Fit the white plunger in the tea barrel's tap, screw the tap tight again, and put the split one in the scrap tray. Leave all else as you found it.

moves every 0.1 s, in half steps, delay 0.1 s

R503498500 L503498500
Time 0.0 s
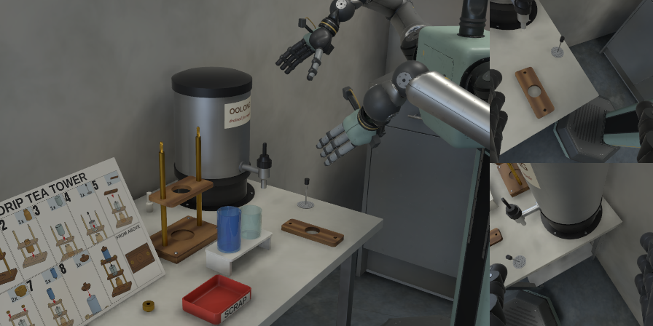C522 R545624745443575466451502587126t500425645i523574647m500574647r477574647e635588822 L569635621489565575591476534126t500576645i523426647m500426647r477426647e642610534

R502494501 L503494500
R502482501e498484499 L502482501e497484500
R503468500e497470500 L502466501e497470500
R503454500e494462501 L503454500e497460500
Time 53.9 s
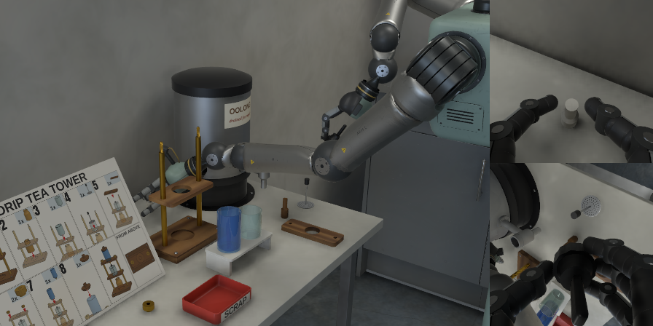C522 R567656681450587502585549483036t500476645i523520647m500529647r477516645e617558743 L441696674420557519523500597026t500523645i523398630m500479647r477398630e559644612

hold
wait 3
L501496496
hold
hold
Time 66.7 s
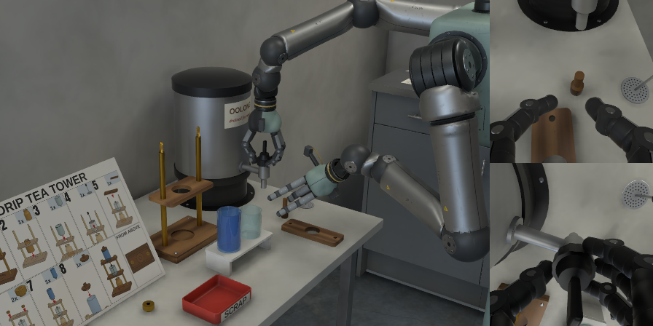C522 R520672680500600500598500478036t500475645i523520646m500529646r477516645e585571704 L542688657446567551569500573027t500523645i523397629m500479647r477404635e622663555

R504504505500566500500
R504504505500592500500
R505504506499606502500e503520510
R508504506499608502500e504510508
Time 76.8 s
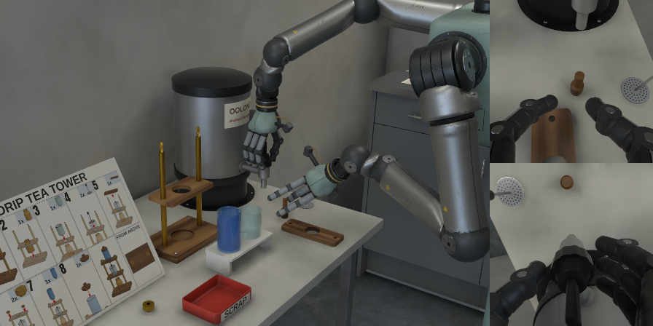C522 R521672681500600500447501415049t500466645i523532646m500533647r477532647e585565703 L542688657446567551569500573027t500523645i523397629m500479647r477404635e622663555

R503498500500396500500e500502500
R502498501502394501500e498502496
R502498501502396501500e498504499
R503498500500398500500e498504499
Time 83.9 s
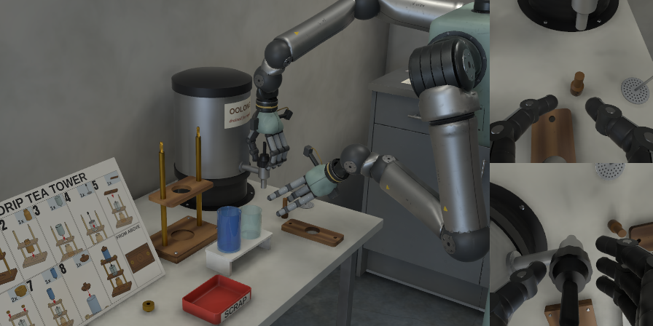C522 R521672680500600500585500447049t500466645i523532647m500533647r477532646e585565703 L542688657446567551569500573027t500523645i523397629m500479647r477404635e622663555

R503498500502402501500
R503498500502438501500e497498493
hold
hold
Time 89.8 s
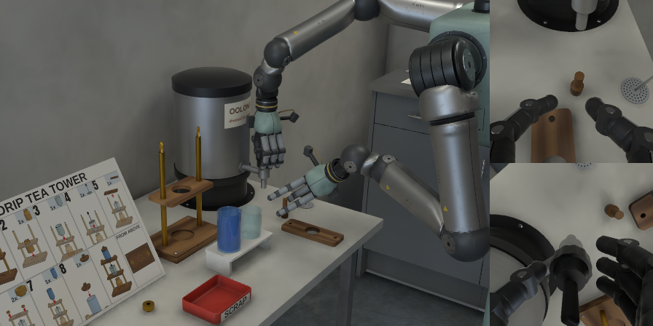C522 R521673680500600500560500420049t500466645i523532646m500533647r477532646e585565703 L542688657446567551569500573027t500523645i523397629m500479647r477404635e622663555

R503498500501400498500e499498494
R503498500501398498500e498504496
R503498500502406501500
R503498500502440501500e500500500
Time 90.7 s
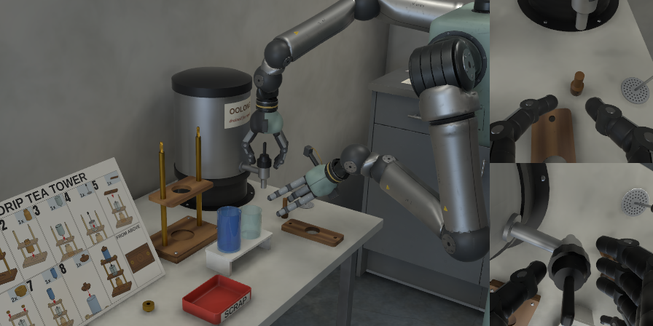C522 R521673680500600501600500491049t500466645i523533646m500532647r477532646e585565703 L542688657446567551569500573027t500523645i523397629m500479647r477404635e622663555

Rt500509500i500492500m500491500r500492500
R500500500t500507500m500495500
R499500502t500505500i500494500m500494500r500494500
Rt500499500i500495500m500499500r500495500
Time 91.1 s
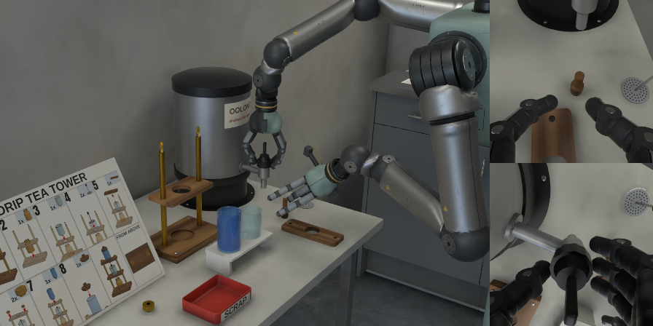C522 R520673680500600501600500491038t500472645i523525647m500528647r477525647e585565702 L542688657446567551569500573027t500523645i523397629m500479647r477404635e622663555

R500498500500504500500t500508498i500497499m500494498r500497499
R499498502499522502500t500516495i500494498m500489497r500494498
R500500503499544502500t500523492i500491497m500485496r500491497
R503500502500572500500m500484496
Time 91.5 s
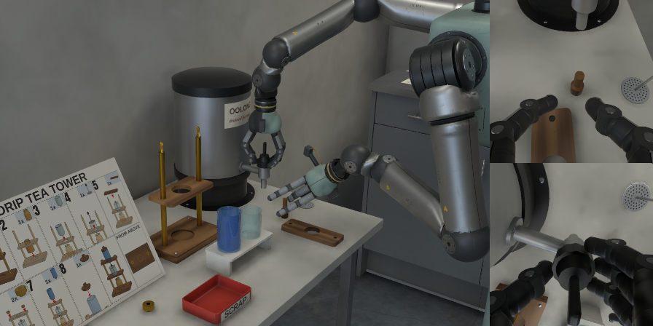C522 R520673680500600500597500474036t500476644i523520645m500529647r477519645e585567703 L542688657446567551569500573027t500523645i523397629m500479647r477404635e622663555

R505498504500594500500t500520493i500492498m500480495r500493499
R508498503499602502500i500493498r500496499
R508500503499602502500t500518493i500494498r500497499
R508500503498604499500t500517494i500495499m500481495r500498499
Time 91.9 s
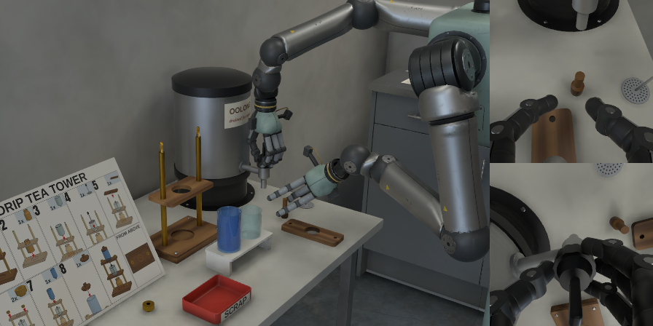C522 R520673681500600500553500415035t500476644i523518645m500529647r477516645e585573706 L542688657446567551569500573027t500523645i523397629m500479647r477404635e622663555

R508500503498604499500i500496499e500518503
R509500501500606500500t500516495m500482496r500499500e501506506
R509500501500602500500t500515495e501498506
R507500500500604500500e499502502
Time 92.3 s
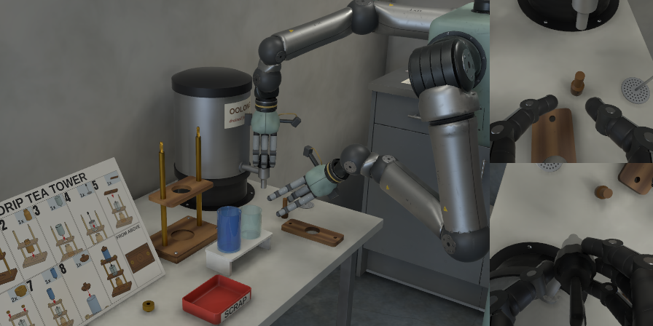C522 R521673681500600500478500402035t500476644i523519645m500529647r477517645e586575707 L542688657446567551569500573027t500523645i523397629m500479647r477404635e622663555

R508500499500604500500i500496499r500498499e500502497
R508500499500604500500e500496500
R507500497500604500500t500513496e499502502
R507500497500604500500i500496499e498504499
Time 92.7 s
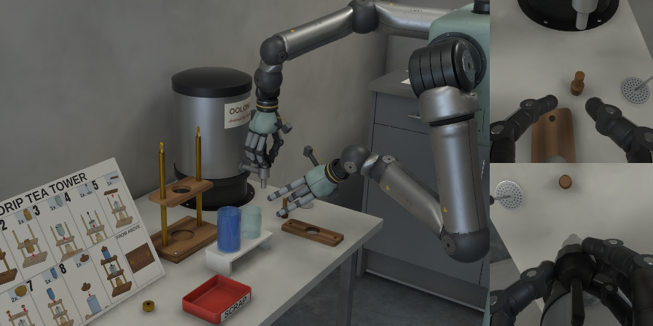C522 R521673681500600501415500447036t500476644i523519646m500530647r477517645e586575708 L542688657446567551569500573027t500523645i523397629m500479647r477404635e622664555

R505500496497604500500e499498494
R505500496497604500500
R505500496500602500500e497516500
R502500497500592500500e496504495
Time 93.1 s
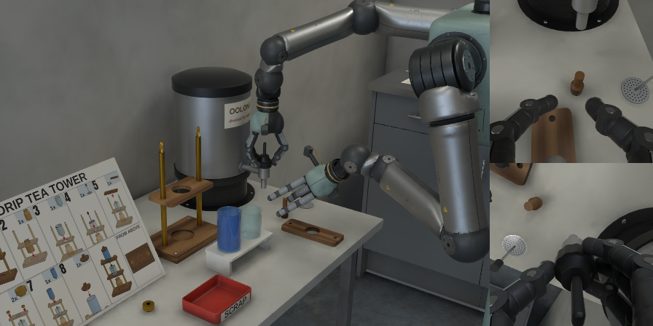C522 R521673680500600500402500522036t500476644i523519646m500530647r477517645e586576708 L542688657446567551569500573027t500523645i523397629m500479647r477404635e622663555

R502500497500580500500
R504500498500568500500
R503500500500556500500
R503500502500534500500t500512496i500500499m500483495
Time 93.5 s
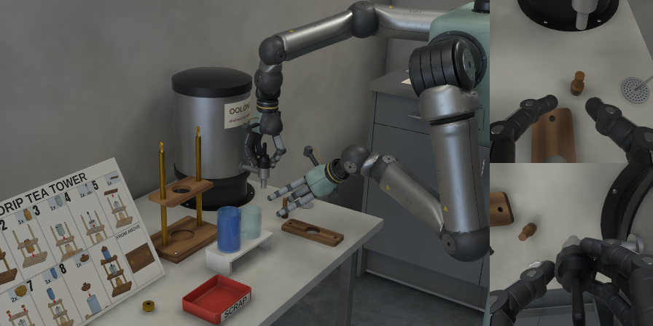C522 R521673680500600501426500567036t500476644i523516645m500530648r477519645e585578708 L542688657446567551569500573027t500523645i523397629m500479647r477404635e622663555

Ri500502500m500482495
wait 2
Rt500506498i500501500m500491498r500498499
R503498502t500501500i500499500m500499500r500500501
R502498504t500499500i500499500m500501500r500501500
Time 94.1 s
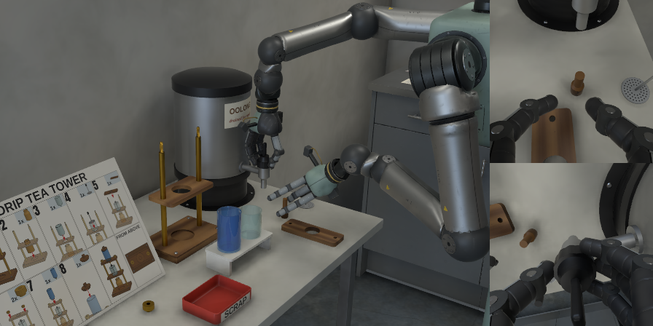C522 R521673680500600500429500571037t500475644i523517644m500530648r477519645e585579708 L542688657446567551569500573027t500523645i523397629m500479647r477404635e622663555

Ri500501500r500501500
R502498504t500499500m500501500r500501500
R502494504i500503500m500501500r500502500
R505480504500492500500t500496500i500507500m500505500r500506500
R507464500500482500500t500491499i500516501m500507499r500511500
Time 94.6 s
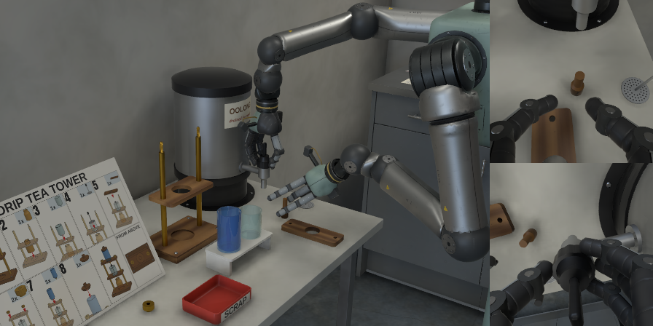C522 R521673680500600500430500571040t500473645i523517645m500531648r477521645e585579707 L542688657446567551569500573027t500523645i523397629m500479647r477404635e622663555

R509444494500472500500t500488500i500520501m500507499r500512501e505452504
R511430491499466502500t500492500i500513501m500503499r500509501e508432503
R517428493499466504500t500496500i500505501r500506501e515432513
R524434495500468507500m500498500e527450534
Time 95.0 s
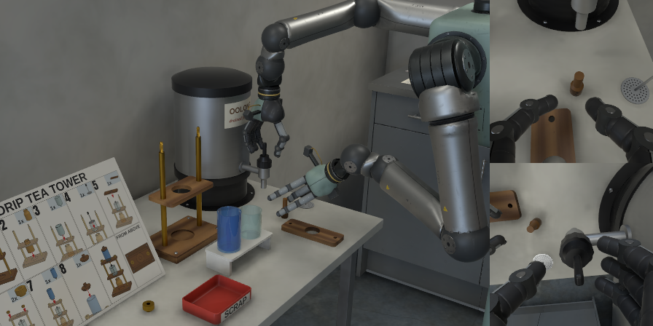C522 R523660679499600500416499554057t500463645i523536646m500538647r477533646e588565711 L542688657446567551569500573027t500523645i523397629m500479647r477404635e622663555

R538456498496474516500m500497500e544472569
R550474499493484527500
R560484499491488533500
R561488497490490535500e577524595 L502498504
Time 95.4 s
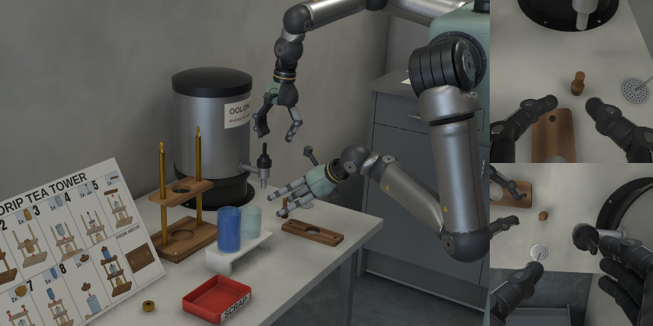C522 R531651679484599496409486539055t500463645i523535646m500535647r477535647e601561729 L542688657446567551569500573027t500523645i523397629m500479647r477404635e622663555

R561488497490492535500 L492502514
R560490496491492536500 L483506527
R558490498493490534500 L476508537
R555492495494492533500 L476514537
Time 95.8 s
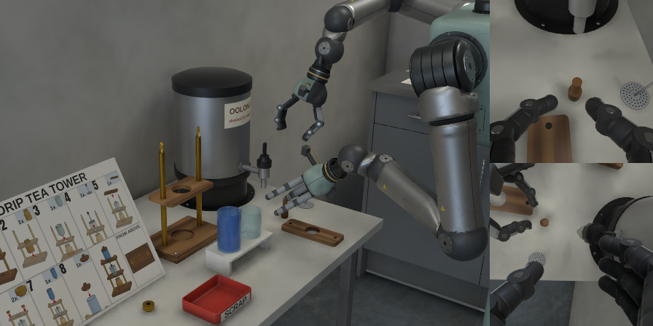C522 R543649678458590488413464535054t500463645i523535646m500535647r477535647e619567746 L540689662446567551569500573027t500523645i523397629m500479647r477404635e619665561

R548492495495494528500 L482520529
R542494496495494524500 L488522516
R530494497497496518500 L494520505
R520496497499498512500 L497516500
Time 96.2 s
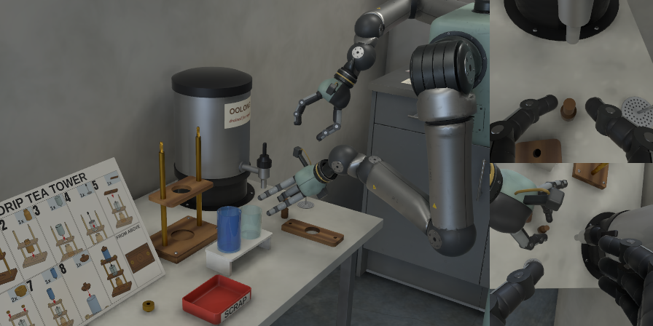C522 R551647678443580482420450533054t500463645i523535646m500535647r477535647e630572753 L536693667446567551569500573027t500523645i523397629m500479647r477404635e617666565

R510498497498498506500 L500510500
hold
R501498498500500500500
hold
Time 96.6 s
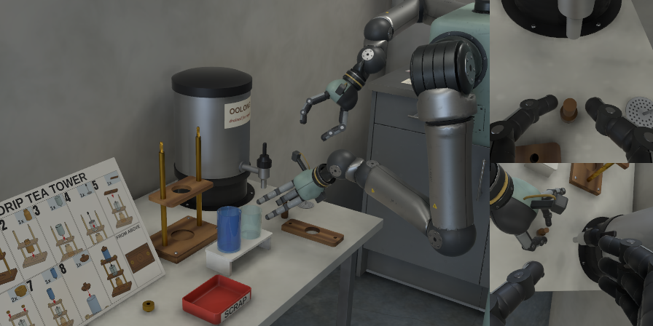C522 R554647678439577481422446533054t500463645i523535646m500535647r477535647e635575755 L535696668446567551569500573027t500523645i523397629m500479647r477404635e617666565

hold
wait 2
R500500497 L500498497
R499502494
L501498496
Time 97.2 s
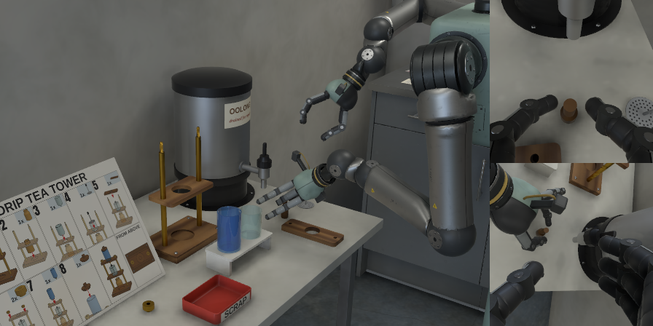C522 R554647677439577481422446533054t500463645i523535646m500535647r477535647e634575755 L535695668446567551569500573027t500523645i523397629m500479647r477404635e617666565

hold
hold
hold
L500500500t500497500m500504500r500493494
L500502500t500495500m500506500
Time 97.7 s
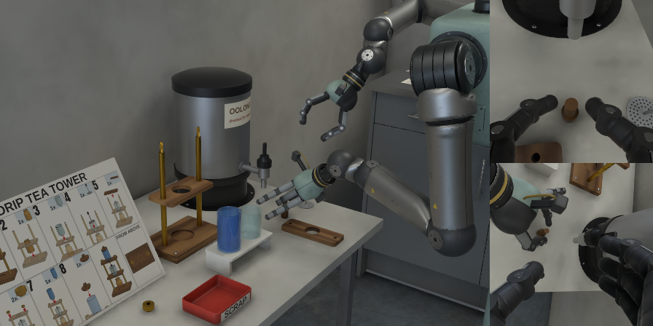C522 R554647677439577481422446533054t500463645i523535646m500535647r477535647e634575755 L535695668446567551569500573026t500523645i523397629m500479647r477404635e617666565

hold
Lt500496500m500506500
Lt500496500m500506500
Lt500496500m500506500
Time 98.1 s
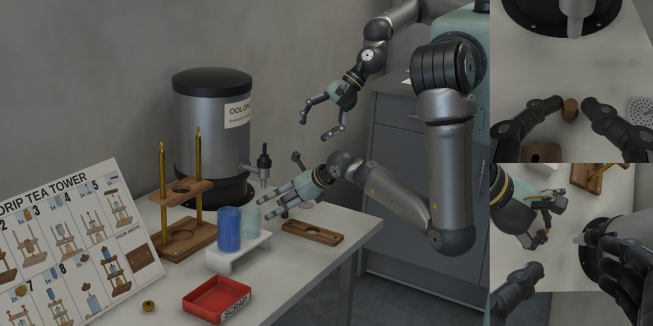C522 R554647677439577481422446533054t500463645i523535646m500535647r477535647e634575755 L535696668446567551569500573014t500518645i523397629m500486647r477399631e617666565

Lt500496500m500506499
Lt500498500m500501499
Lt500497499i500501501m500507497r500499499
L502494497t500493497i500505504m500513494r500502501
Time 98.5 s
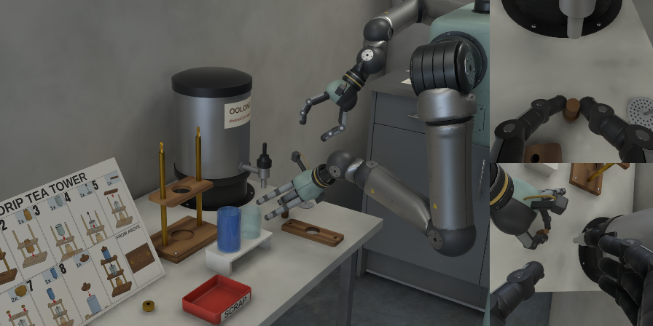C522 R554647677439577481422446533054t500463645i523535646m500535647r477535647e634575755 L535696668446567551569500573010t500516645i523397629m500488647r477399631e617666565

L503480492500498500500t500490496i500506505m500517493r500505504
L509462484500494500500i500506505r500507505
L517454466500486500500t500490496i500506505r500505504e510498497
L524458446500478500500i500506505r500503502
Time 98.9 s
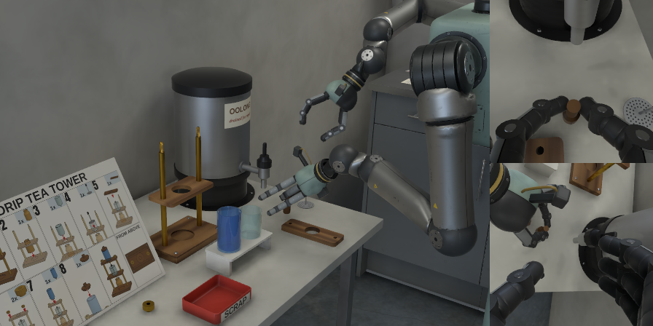C522 R554647677439577481422446533054t500463645i523535646m500535647r477535647e634575755 L537689664443567548565500576007t500515645i523404634m500491646r477410639e618665564

L529472429500474500500i500507505r500501501
L528484419500470500500i500507504
L522494412500468500500i500507504r500502501
L514498409500468500500i500507504r500501501
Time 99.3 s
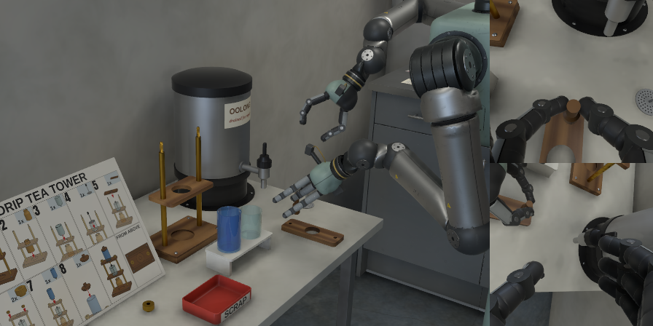C522 R554647677439577481422446533054t500463645i523535646m500535647r477535647e634575755 L543685647435567536548499588007t500515644i523412640m500490646r477411640e630662562

L501500400497470500500i500507504e534484470
L488502393497470500500i500507504r500502501e519486460
R500498497 L476502394500472500500r500501501
L463502397500474500500
